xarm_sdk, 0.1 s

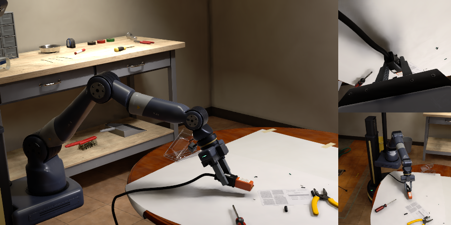R 369 -639 795, 16 -44 -88, 95 32 2, 31. Camera -827 -1722 1503, 64 72 -28, 74 -67 -4
arm.set_servo_cartesian([368.6, -638.9, 794.9, 179.0, 28.0, 108.1])
arm.set_gripper_position(242)

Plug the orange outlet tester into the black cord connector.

arm.set_servo_cartesian([381.8, -664.6, 779.5, 178.4, 33.5, 103.9])
arm.set_gripper_position(0)
